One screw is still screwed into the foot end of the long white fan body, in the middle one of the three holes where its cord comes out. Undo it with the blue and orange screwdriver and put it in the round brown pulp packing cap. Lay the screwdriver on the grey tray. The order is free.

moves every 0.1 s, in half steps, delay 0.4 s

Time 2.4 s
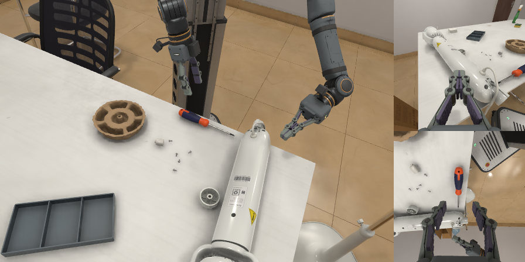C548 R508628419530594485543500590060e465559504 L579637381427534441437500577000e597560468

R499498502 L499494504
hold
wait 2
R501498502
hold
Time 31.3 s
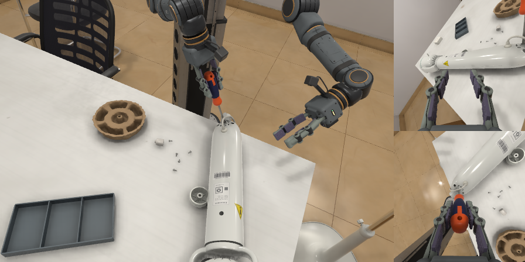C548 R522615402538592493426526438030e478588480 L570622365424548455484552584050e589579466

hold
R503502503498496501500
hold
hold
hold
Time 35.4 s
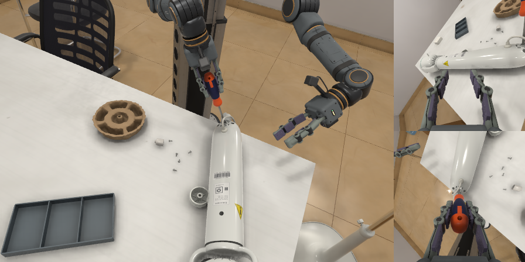C548 R522616402538592493408537485030e478588480 L570622365424548455484552584050e589579466

hold
R501498502
R502494501
R501492502
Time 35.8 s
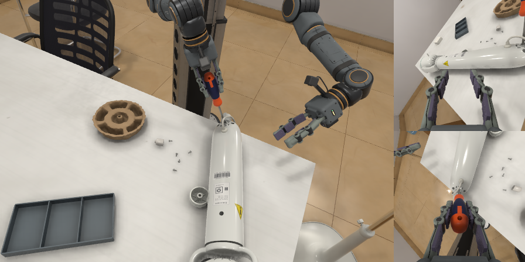C548 R522616402539592493408537484030e478588480 L570622365424548455484552584050e589579466

R498490501504508501500
R496492501518542497500
R497494503534584494500
R499496504546616493500
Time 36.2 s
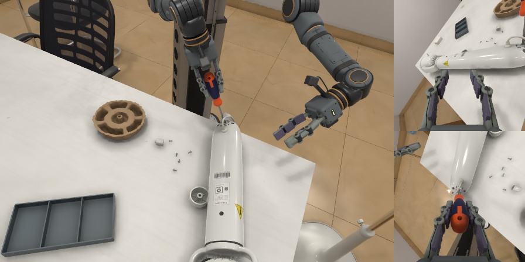C548 R522616402538592493408536485030e478588481 L570622365424548455484552584050e589579466

R500498506552630491500
R500498506553634490500
R499498504555636490500
R499498504555636490500
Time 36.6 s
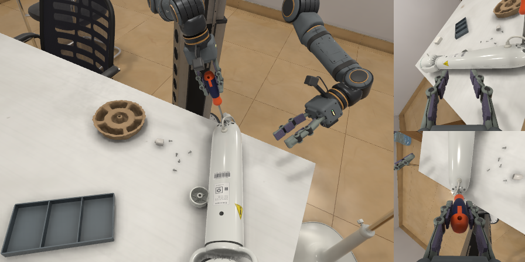C548 R522615402537592493408538513030e479588480 L570622365424548456484552584050e589579466

R499498504555636490500
R502498506553636490500
R504496505553636490500
R504496505553636490500
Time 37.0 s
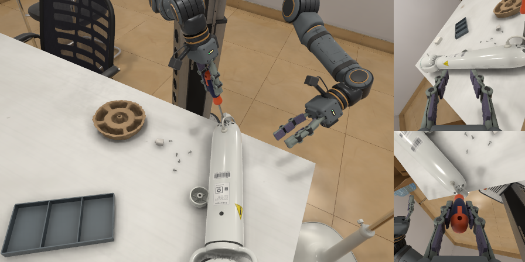C548 R522615402537593493448527581030e479587481 L570622365424548455484552584050e589579466

R503496503555636490500
R502498501555636490500
R501498502555636488500
R501498502553634488500
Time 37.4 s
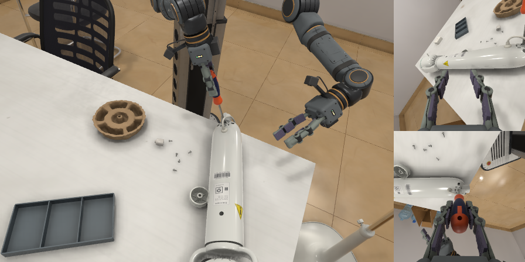C548 R522615403537593493521499598030e480587482 L570622365424548456484552584050e589579466

R502496501553634490500
R502496499555636490500
R502496499555636490500
R501498498555636490500
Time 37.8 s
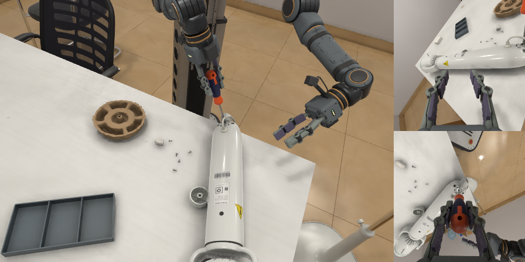C548 R523615403537593493580471552030e482587482 L570622365424548455484552584050e589579466

R502498499553636490500
R500498500553636490500
R498498501553636488500
R496498499555636488500
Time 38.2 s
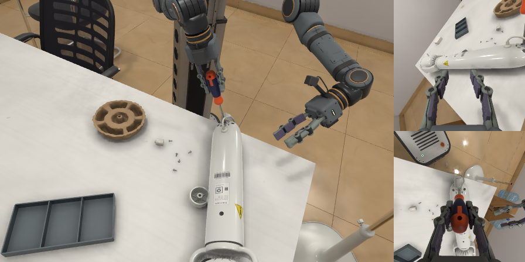C548 R523615403537593493589462473030e482587481 L570622365424548455484552584050e589579466

R496498499555636488500
R498498499555636490500
R498498499555636490500
R498498501555636490500
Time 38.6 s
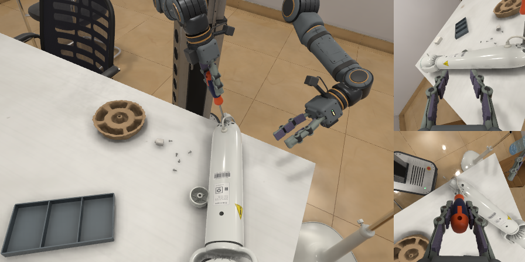C548 R523615402537593493540477411030e483587481 L570622365424548455484552584050e589579466

R498498501552628491500
R496498501538594493500
hold
R499500502
